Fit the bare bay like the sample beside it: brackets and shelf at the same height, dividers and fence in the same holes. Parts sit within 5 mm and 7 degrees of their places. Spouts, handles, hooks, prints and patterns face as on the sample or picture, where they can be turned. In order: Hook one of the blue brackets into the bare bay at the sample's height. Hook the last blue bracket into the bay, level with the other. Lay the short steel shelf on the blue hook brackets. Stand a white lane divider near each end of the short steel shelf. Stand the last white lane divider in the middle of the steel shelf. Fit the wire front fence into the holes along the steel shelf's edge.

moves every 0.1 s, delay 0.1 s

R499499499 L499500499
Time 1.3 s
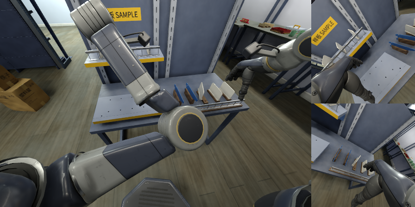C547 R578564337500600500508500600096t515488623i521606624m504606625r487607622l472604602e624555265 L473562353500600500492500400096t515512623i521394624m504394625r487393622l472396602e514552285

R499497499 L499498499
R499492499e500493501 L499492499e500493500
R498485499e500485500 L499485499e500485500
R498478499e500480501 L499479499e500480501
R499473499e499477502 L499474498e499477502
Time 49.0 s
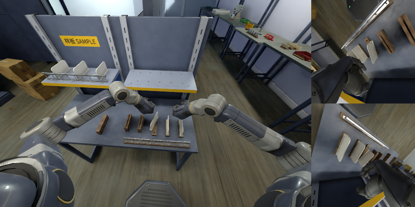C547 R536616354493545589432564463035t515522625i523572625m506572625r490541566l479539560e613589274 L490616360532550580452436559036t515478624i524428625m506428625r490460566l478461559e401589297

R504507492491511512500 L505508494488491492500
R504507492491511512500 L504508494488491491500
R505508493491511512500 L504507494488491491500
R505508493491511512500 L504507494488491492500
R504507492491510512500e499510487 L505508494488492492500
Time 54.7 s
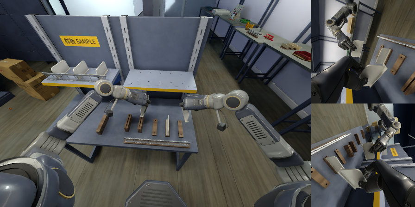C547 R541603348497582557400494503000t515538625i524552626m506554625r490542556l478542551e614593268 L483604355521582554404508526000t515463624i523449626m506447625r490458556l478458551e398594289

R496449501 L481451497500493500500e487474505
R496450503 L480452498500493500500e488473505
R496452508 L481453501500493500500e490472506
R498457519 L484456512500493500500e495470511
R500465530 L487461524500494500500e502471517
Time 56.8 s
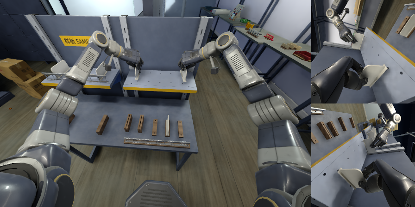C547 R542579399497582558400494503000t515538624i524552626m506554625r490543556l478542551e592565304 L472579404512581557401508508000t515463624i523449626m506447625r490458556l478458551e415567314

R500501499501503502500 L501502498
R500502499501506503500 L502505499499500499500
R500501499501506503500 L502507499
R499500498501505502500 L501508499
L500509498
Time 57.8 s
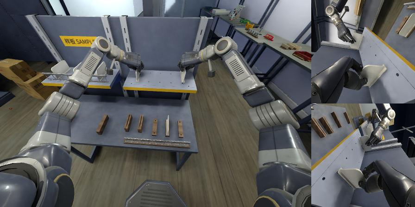C547 R542580400498581559401489512000t515538624i524552626m506554625r490543556l478542551e594568303 L473584405513581557401510508000t514462624i523449626m506447625r490458556l478458551e415571314

Rt503514495i498492497m499495497l500500501 Lt503487496i499507497m500505498r500499500
R500502499t504523490i496488495m499491495r500500501 L499507498500500499500t504479492i497511495m499509496r500499501l501501501
R499505500499499500500t505529487i495485494m499488494 L499509498500499498500t505473488i496514493m499512493r500499500
R499507500r500500499e499499501 L499509498t506473488
R499508500i496484493 L499506499500500500500i498515493m500513493l500500499e499501499
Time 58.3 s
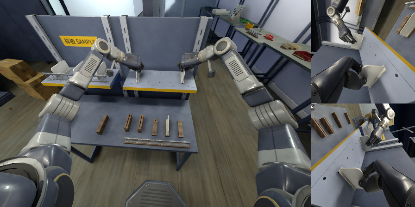C547 R542582400497581559401489511000t515540624i523552626m505554625r490543557l478542552e594568303 L473585404514581558401512507000t512461624i520449625m505447625r490457557l479459552e414573314

R501509500m500488493l501500499 Li499516493
R500512499 Lt508474488
Lt508474488m496514492
R501509499499500499500 Li494513494
hold
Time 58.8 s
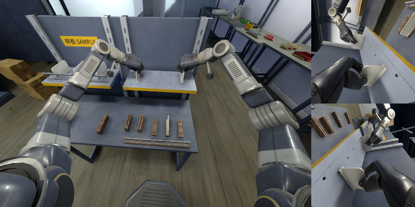C547 R542583401497580559401489511000t514540624i524552626m508553624r490543556l478542551e594569303 L473585405514580558401512507000t513462624i527450625m507448625r490457556l478459551e414572314

R501509499 Lt508473488m499512494
R501507499 L499505500
R501502499
R500496499499500500500
R500490499 Lt509473488i493514494m504511494
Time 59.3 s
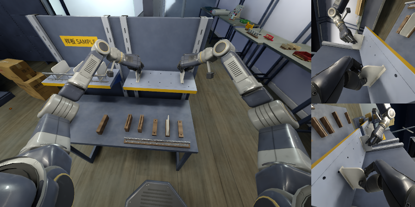C547 R542583401498581558401489511000t515539624i525552626m508553624r490543556l478542551e594569303 L473585404514580558401512508000t513462624i526450625m501448625r490457556l478459551e413572313

R499486498501500501500
R499488498
Rt506528487m497487493 Lt510473488i496516492m501513493
hold
hold
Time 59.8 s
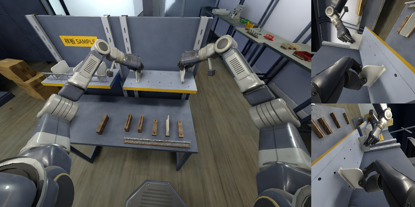C547 R541579400497581559401488511000t516539624i525552626m509553624r490543556l478542551e594567303 L473585404514580558401512508000t513461624i522449626m506447626r490457556l478459551e413572313

hold
hold
hold
R500501500i495486494m496486492
hold
Rm498487493 Lt511474488m498514492
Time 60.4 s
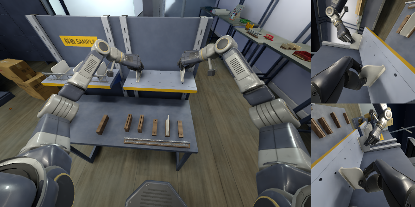C547 R542579401497581559401488511000t515540624i523553626m505553624r490543556l478542551e594567303 L473585404514580558401512508000t513461624i522449626m507448625r490457556l478459551e413572313

Ri498483492m502492496
hold
Rt504528487m497489494 Lm502512493
R501500498500497499500i495486494m498488493
R502502498499494498500
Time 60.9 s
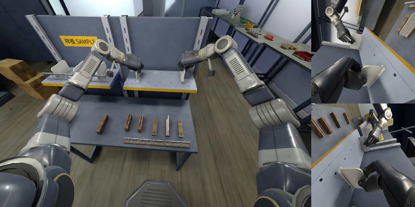C547 R542579400497581559401489509000t516539624i526551626m507553625r490543556l478542551e594567303 L473585404514580558401512508000t512461623i522449625m502448625r490457556l478459551e413572313

R502502498499494498500
R501502498500495498500
R500501498500497499500
hold
R500499499
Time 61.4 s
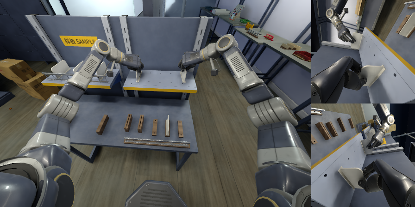C547 R542580400494581558400491502000t516539624i526552626m506553625r490543556l478542551e592567304 L473585404514580558401512508000t512461623i522449625m502448625r490457556l478459551e413572313

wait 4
R500499499
hold
hold
R500502500502502501500
R500505500504503501500
R500507500503503501500
R500507500502503501500
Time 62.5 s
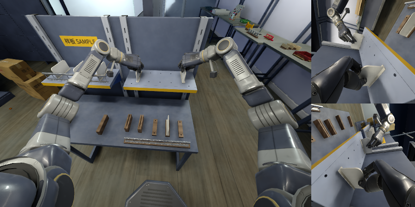C547 R542581400495579561401490505000t516539624i526552626m506553625r490543556l478542551e594569303 L473585404514580558401512508000t512461623i522449625m502448625r490457556l478459551e413572313

R500508500
R500509499
R500508499
R500505499500500500500
hold
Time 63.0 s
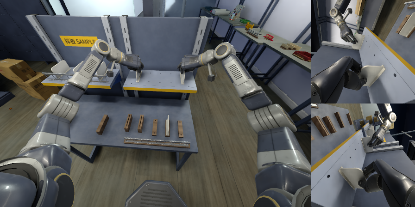C547 R542584400496578562401489507000t516539624i526551626m506553625r490543556l478542551e595572302 L473585404514580558401512508000t512461623i522449625m502448625r490457556l478459551e414572313

Lt513474489i497517492m503513493
hold
hold
Ri494485494 Li494518491m497514492
hold
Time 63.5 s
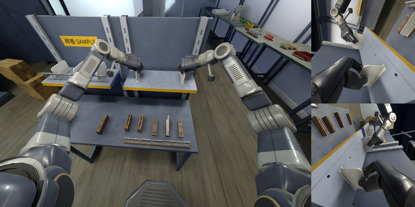C547 R542584400495578563401489507000t516539624i526551626m506553625r490543556l478542551e595572302 L473585405514580558401512508000t514461624i525450625m507448625r490457556l478459551e414572314

hold
R501503500 Lt512473488m502512493
hold
hold
hold
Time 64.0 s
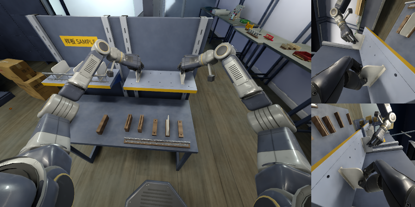C547 R542584400495578563401489507000t516539624i528551626m506553625r490543556l478542551e595572302 L473585405514580558401512508000t514462624i524450625m504448625r490457556l478459551e414572314

Ri492485493
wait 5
R501502500t504525489m499491495 Lt511477490i495516492m501511493
Rt502511497i496494498m500496498 L499504500t505490497i498507497m501505498
Rt500499500i500501500m500501500 Lt500501500i501500500m500499500
Rt500498500i501502500m500502500 Lt500502500i501498500m500498500
Rt500497500i502505501m500503500 Lt500503500i500497500m499497500
R500499499t501497500i501505500m500504500 L499500498t500504500i500496500m499496500
R500490494t500491500i500512499m500510500r500500503l500499503 L499488493t501510500i500488499m500490500r500502503l500500502
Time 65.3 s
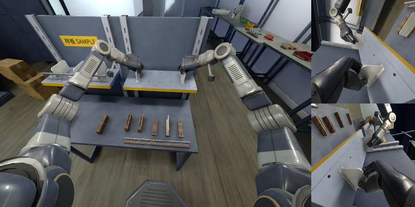C547 R542585400496578562401489507005t516536625i529555627m506556625r490543556l478542551e595572301 L473586404514581557401512508004t513465624i524447626m504445625r490457556l478459551e413572313

R499481489t499489500i497513499m500512501r500499503e505491499 L499476486t501511500i500484500m501487500r500503504l500501503
R499477486i498511499m500510500r500498507l501498506e507488498 L498471479499498499500t501508500i499487500m502489500r500503504l501502506
R499477483i498506500r500499504l500499504 L497473472498495498500i499494500m502494500r500501505l500501503
R498481476i497502500m500502500l500500503 L494481462496490497500t501501500r500500504e473502480
R497487467r500500502l500500502 L492491452495485496500m501500500r500499503l500500502e467506473
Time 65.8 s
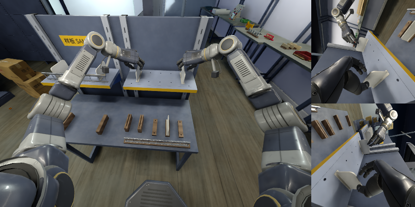C547 R542576395496578562401489507029t515525625i526569625m506569625r490541562l478540556e598568300 L472575396513581557401513504030t514476624i524431625m505431625r490460561l478460556e408570310

R497494460 L491497448494483495500r500500502e469510470
R497498457r500500502 L492499448493483494500r500500502e473509470
R497501456r500500502l501500501 L493503452493483495500l500500502e477506472
R497502457 L493508457493483495500r500500501e481507474
R496506458 L494514462493483495500l501500501e485510476
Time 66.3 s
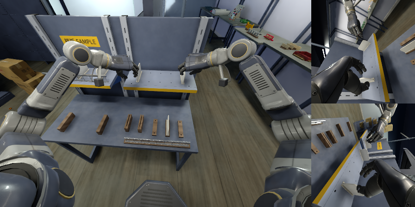C547 R540573372496578563401489507030t515524625i524569625m506570625r490541565l478540559e611573287 L466575367502587549407521468030t515476624i524431625m506431625r490460566l478460558e389575291

R494512460499499500500r500499501l500499501 L495519466493483495500e489511478
R491521465 L496525471493483495500l501501501e493515480
R489528472499499500500 L496530475493483495500e496518481
R488535481498499499500 L496532478493483495500e498520482
R487538488498499499500 L496533479493483495500e501522483
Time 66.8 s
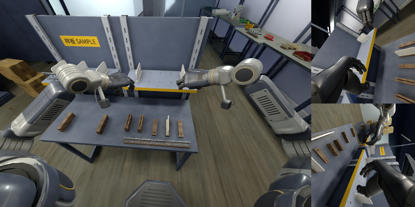C547 R537582355495578562401489506030t515524625i524569625m506570625r490540566l478539560e614580279 L464586352497592540423523441030t515476624i524431625m506431625r490460566l479461560e386581281

R487540490 L496533479494482495500e503524483
R487540490499499500500 L496533478494482495500
R488539491499499499500 L496533478493483495500
R488539491499499499500 L496533478493483495500
R488540491499499499500e492519489 L496533479494483496500
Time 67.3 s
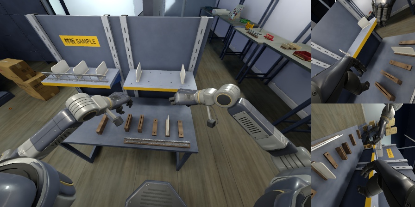C547 R530603349495580560401491505030t515524625i524569625m506570625r490540566l478539560e611593273 L461605340496596527449521416030t515476624i524431625m506431625r490460566l479461560e388595270

R487540491499498499500e492517490 L496533479494483496500
R488540492e491518490 L495533478493483496500
R489540494499499500500 L495534479494483495500
R492539497 L496539481495485496500e510514467
R494536501499500500500 L497543484495488497500e505506470
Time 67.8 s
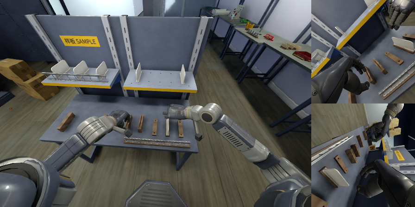C547 R522628345495581558400492502030t515524625i524569625m506570625r490540566l478539560e605605266 L459626327499599513484513402030t515476624i524431625m506431625r490460566l479461560e396610251

R497528503 L498538490497493498500e497496482
R499518504 L500529496499497499500e490489496
R500508502 L500516499
R500502500
hold
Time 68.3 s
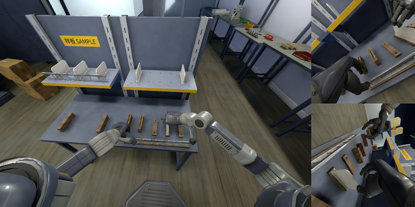C547 R521639347495582557400492502030t515524625i524569625m506570625r490540566l478539560e603608265 L458641324501600510494510401030t515476624i524431625m506431625r490460566l479461560e394608246

L500499498
hold
hold
hold
L500500500
hold
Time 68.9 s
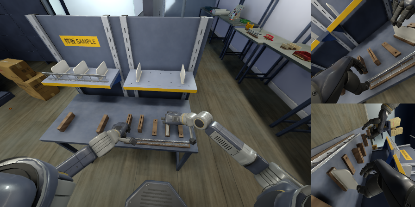C547 R521639347495582557400492502030t515524625i524569625m506570625r490540566l478539560e603608265 L458641324501600510494510401030t515476624i524431625m506431625r490460566l479461560e394608246

hold
hold
R500508501t500507500i500495500m500495500
R500516503
R500519504t500506500i500495500m500495500
R501517503t500506500i500495500m500495500
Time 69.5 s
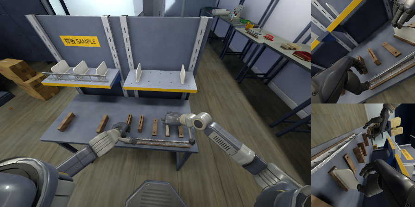C547 R521644348495582557400492502020t515530625i524565625m506565625r490540566l478539560e602610265 L458641324501600510494510401030t515476624i524431625m506431625r490460566l479461560e394608246

R501515502t500505500i500495500m500495500
R500513501t500506500i500495500m500495500
R500508500t500506500i500495500m500495500
Rt500506500i500495500m500495500
Rt500506500i500494500m500495500
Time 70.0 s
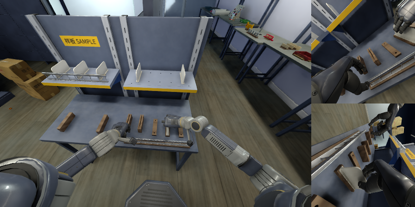C547 R521651349495582557400492502006t515537625i524558626m506559626r490540566l478539560e601611264 L458641324501600510494510401030t515476624i524431625m506431625r490460566l479461560e394608246

Rt500503500i500494500m500495500
Rt500505498i500498499m500499499
Rt501510496i499497498m500498498r500500499l501501499
Rt501514495i498496498m500496497r500500497l501500497
Rt501512496i498495498l501500497
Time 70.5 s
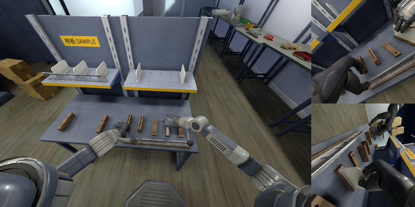C547 R521651349495582557400492502001t515540625i524555626m506556626r490540566l479539560e601611264 L458642324501600510494510401030t515476624i524431625m506431625r490460566l479461560e394608246

Rr500500497l501500497
Rr500500497l501501497
hold
Rr500500497l500500498
R500497499r500501497l500500498
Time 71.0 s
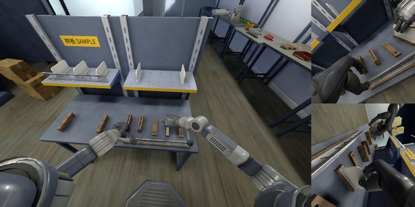C547 R521651349495582557400492502000t515541625i523555626m507556625r490540561l479540555e601611264 L458641324501600510494510401030t515476624i524431625m506431625r490460566l479461560e394608246

R500484499
R499470500
R497460500r500501498l500501498
R494453500
R490449500e505479526
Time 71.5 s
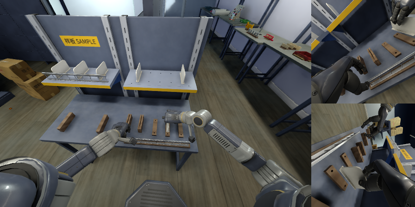C547 R520634350495582557400492502000t515541625i523555626m507556625r490541557l479541552e603606269 L458641324501600510494510401030t515476624i524431625m506431625r490460566l479461560e394608246

R487447501r499501499l500501499e504475530
R486445501e500474531
R487445501500500501500e498473530
R487446501e497471530
R487446501e495468530
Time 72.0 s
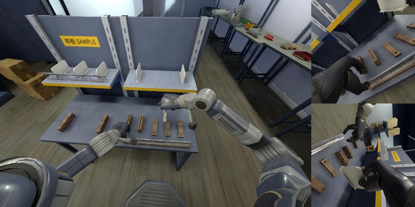C547 R513605351495582557400492502000t515541625i523555626m507556625r490542556l478542551e603592286 L458642324501600510494510401030t515476624i524431625m506431625r490460566l479461560e394608246

R487446501e493466529
R487447503e491465527
R488448510e488466525
R490452519501500501500e483468523
R494465533e483473519
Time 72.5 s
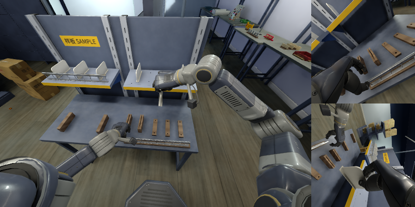C547 R506576356494582557400491502000t515541625i523555626m507556625r490542556l478542551e597572301 L458642324501600510494510401030t515476624i524431625m506431625r490460566l479461560e394608246

R499478546
R503490552
R504497554
R505500554
R505502553502501500500e473491513
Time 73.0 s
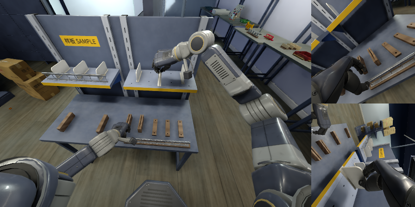C547 R507570384494582557400491502000t515541625i523555626m507556625r490542556l478542551e584565309 L458641324501600510494510401030t515476624i524431625m506431625r490460566l479461560e394608246

R505507548e474491511
R505513541e474493510
R503517526
R502519512
R502513503
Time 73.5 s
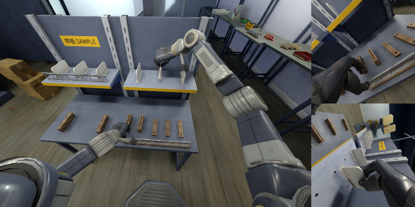C547 R508577402494581558400491503000t515541625i523555626m507556625r490542556l478542551e574563313 L458642324501600510494510401030t515476624i524431625m506431625r490460566l479461560e394608245

R502504499
hold
hold
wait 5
R501502498
R501505497499500499500
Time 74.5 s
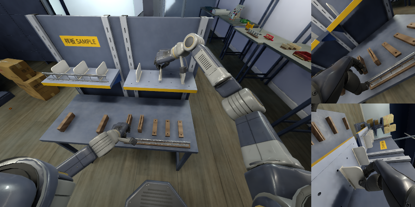C547 R508579403494581558400491503000t515541625i523555626m507556625r490542556l478542551e574565313 L458642324501600510494510401030t515476624i524431625m506431625r490460566l479461560e394608246

R501508498
R500508499
R501509499
R501510498
R501508498
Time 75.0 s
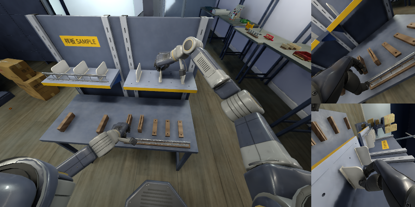C547 R508583403495581558400491503000t514541625i523555626m506556625r490542556l478542551e574568312 L458642324501600510494510401030t515476624i524431625m506431625r490460566l479461560e394608246

R501506498499500500500t503510497i500495498m499494498r500501500
R501504499
hold
Rt504513495i499494498m500494497l500500501
R502506499t505522491i498490496m500490495r500500501
